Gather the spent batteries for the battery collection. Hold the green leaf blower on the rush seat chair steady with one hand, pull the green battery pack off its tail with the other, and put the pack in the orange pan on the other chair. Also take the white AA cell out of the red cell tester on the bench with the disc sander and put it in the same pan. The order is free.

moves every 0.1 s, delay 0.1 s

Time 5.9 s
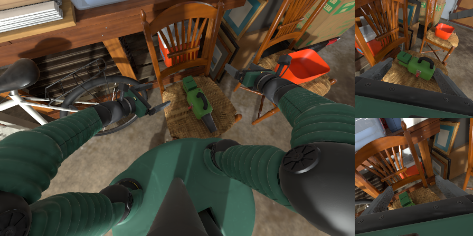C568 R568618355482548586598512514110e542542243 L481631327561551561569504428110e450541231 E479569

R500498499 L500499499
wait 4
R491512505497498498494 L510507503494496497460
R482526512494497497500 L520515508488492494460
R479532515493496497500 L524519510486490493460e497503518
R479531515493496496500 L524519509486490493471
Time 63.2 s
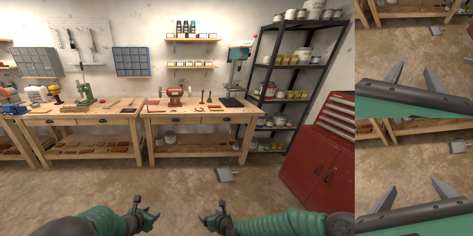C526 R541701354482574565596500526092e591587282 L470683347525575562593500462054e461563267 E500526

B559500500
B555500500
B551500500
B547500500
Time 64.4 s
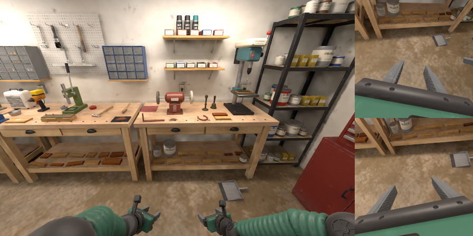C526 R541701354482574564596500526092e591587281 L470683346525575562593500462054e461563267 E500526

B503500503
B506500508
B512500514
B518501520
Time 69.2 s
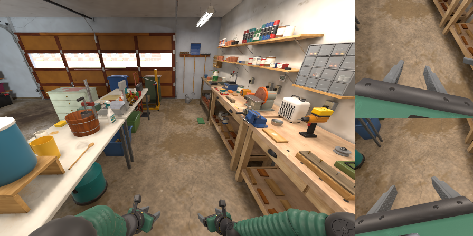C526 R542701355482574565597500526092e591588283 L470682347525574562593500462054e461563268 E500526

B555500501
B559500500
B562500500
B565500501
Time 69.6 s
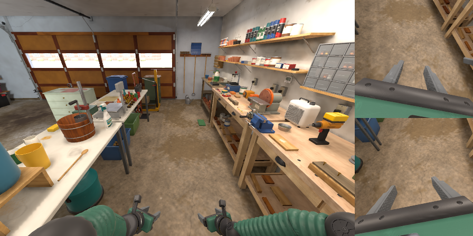C526 R542701355482574565597500526092e591588283 L470683347525574562593500462054e461563268 E500526

B567500501
B569500501
B570500501
B570500500
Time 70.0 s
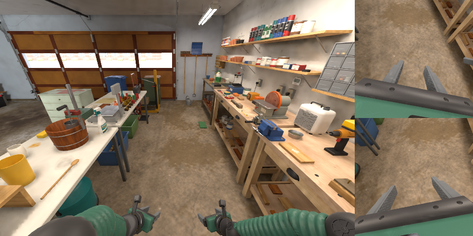C526 R542701355482574565597500526092e591587282 L470683347525574562593500462054e461563268 E500526

B570500500
B569501501
B567501501
B565500500
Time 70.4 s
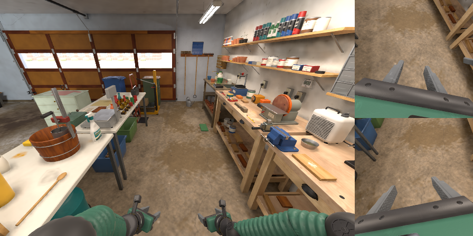C526 R541701354482574565596500526092e591587282 L470683347525574562593500462054e461563267 E500526

B562500500
B557500501
B553500501
B549500500
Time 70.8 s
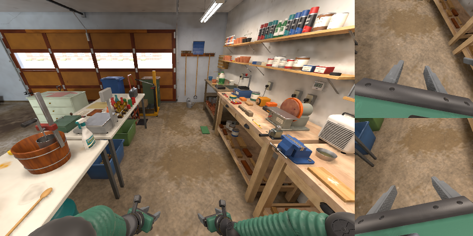C526 R541701354482574564596500526092e591587281 L470683346525575562593500462054e461563267 E500526

B544500500
B538500501
B532500501
B525500500
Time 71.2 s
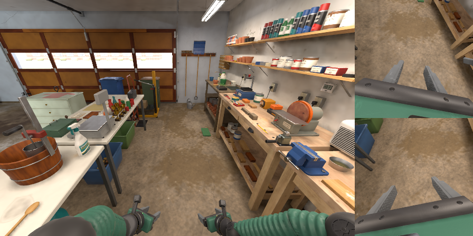C526 R541701354482574564596500526092e591587281 L470683346525575562593500462054e461563266 E500526

B518500500
B512500500
B506500500
hold
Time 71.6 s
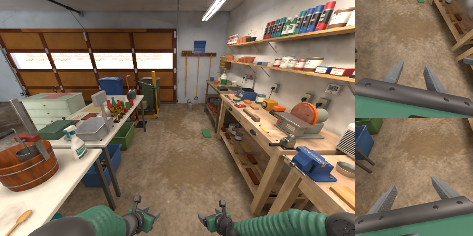C526 R542701354482574564596500526092e591587281 L470683346525575562593500462054e461563267 E500526

hold
hold
hold
hold
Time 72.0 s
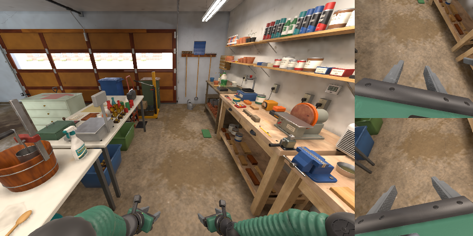C526 R542701355482574565597500526092e591587282 L470682347525574562593500462054e461563268 E500526

B502500500
B505499500
B508498500
B512497500
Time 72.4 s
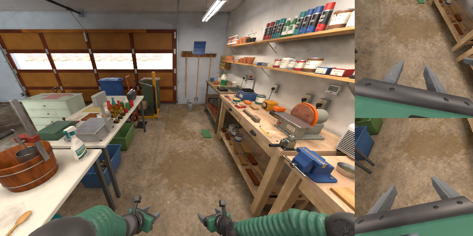C526 R542700355482574565597500526092e592588283 L470682347525574562593500462054e461563268 E500526

B517496500
B521495501
B524494501
B528493500
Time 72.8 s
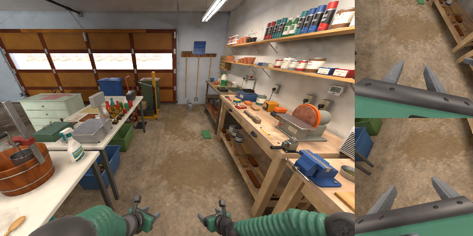C526 R542701355482574565597500526092e592588283 L470682347525574562593500462054e461563268 E500526

B532492500
B535492501
B538491501
B542490501
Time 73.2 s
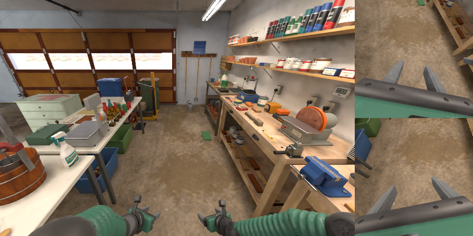C526 R542701355482574565597500526092e591588282 L470683347525574562593500462054e461563268 E500526

B545489501
B547489501
B550488501
B554487501
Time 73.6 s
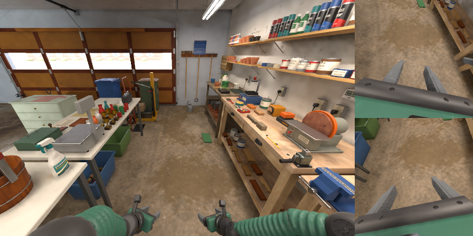C526 R542701355482574565597500526092e591587282 L470683347525574562593500462054e461563268 E500526

B556486501
B558486501
B560486501
B563485501
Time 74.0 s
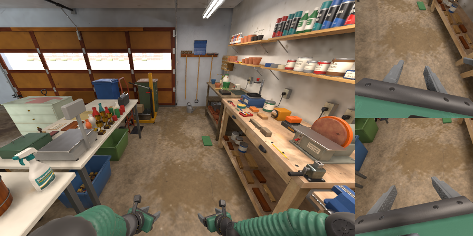C526 R542701355482574565597500526092e591587282 L470683347525574562593500462054e461563268 E500526

B565484502
B566484502
B567484501
B568484501
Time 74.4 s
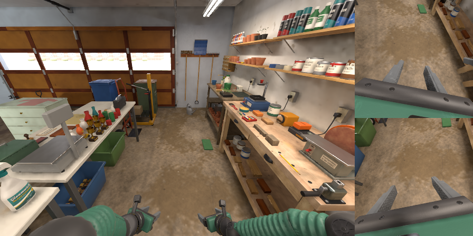C526 R542701354482574565597500526092e591587282 L470683347525574562593500462054e461563267 E500526

B569484501
B570483501
B571483502
B572483502
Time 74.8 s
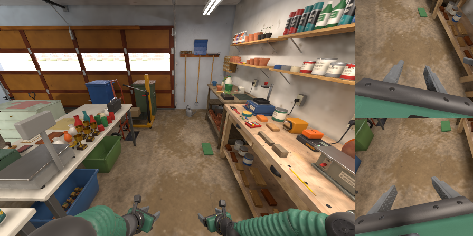C526 R542701355482574565597500526092e592587282 L470683347525574562593500462054e461563268 E500526

B572483501
B571483501
B571483501
B570483502
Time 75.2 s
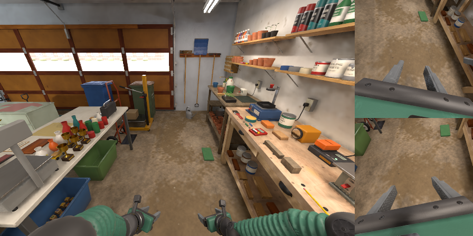C526 R541701354482574565596500526092e591587282 L470683347525574562593500462054e461563267 E500526

B570483502
B569483501
B568484501
B566484501
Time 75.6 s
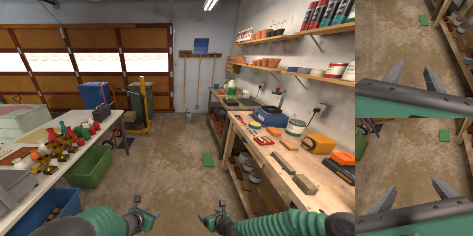C526 R542701354482574565596500526092e591587282 L470683347525574562593500462054e461563267 E500526

B565484501
B563485502
B561486502
B559486501
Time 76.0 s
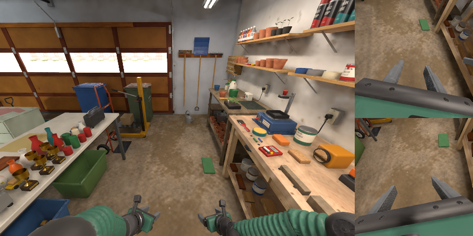C526 R541701354482574565596500526092e591587282 L470683347525574562593500462054e461563267 E500526

B556486501
B554487501
B552488501
B549489501
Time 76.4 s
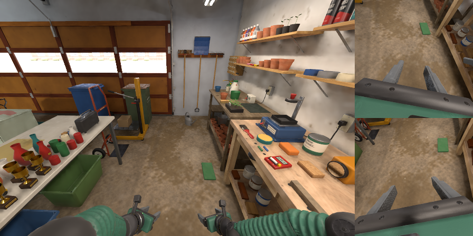C526 R541701354482574565596500526092e591587282 L470683347525574562593500462054e461563267 E500526

B545489501
B542489501
B539490500
B536492500
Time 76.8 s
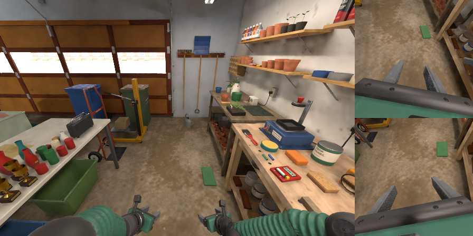C526 R542701354482574565596500526092e592587282 L470683347525574562593500462054e461563267 E500526

B533493501
B529493501
B525494501
B522495500
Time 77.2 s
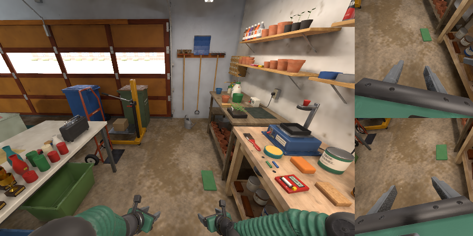C526 R542701354482574564596500526092e591587281 L470683346525575562593500462054e461563267 E500526

B518495500
B514496500
B510498500
B506499500
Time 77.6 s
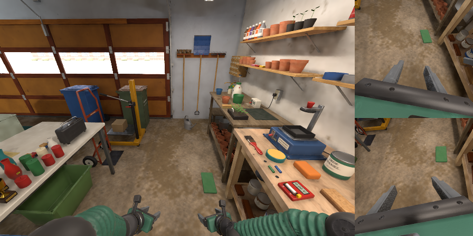C526 R541701354482574564596500526092e591587282 L470683346525575562593500462054e461563267 E500526

hold
hold
hold
hold
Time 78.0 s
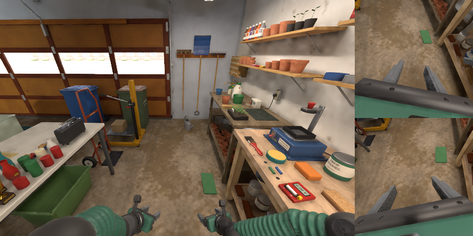C526 R541701354482574565596500526092e591587282 L470683347525574562593500462054e461563267 E500526

hold
E492501
E469506
E436514
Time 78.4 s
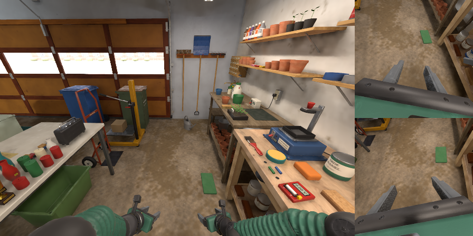C526 R541701355482574564596500527092e591587283 L469683347525574562593500463054e460563267 E500526

E404521
E382526
E375528
E383526
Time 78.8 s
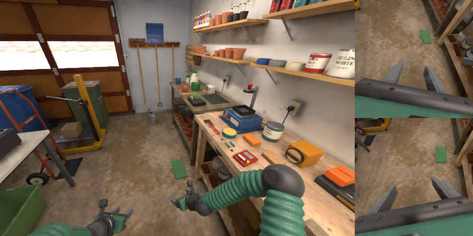C530 R494699361460574554581500559092e566586311 L429681328501574567600500498054e449561251 E479531

E407520
E442512
hold
hold
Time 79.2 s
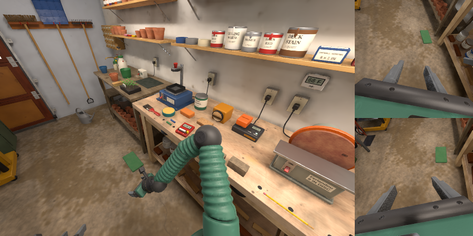C536 R437697345441574532548500588092e524584331 L393679288473574561591500541054e444559227 E454536

hold
hold
hold
hold
R505480509500500500460
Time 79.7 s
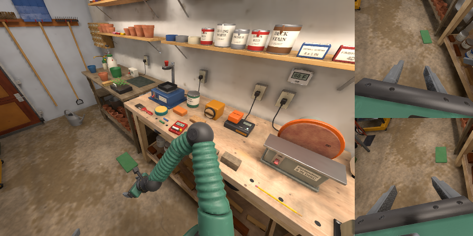C536 R433697343440574530545500590092e520583332 L391679284470574560590500544054e444559225 E452537

R509461518500501500500
R511453522
R510454522500501500500
R510454522500501500500
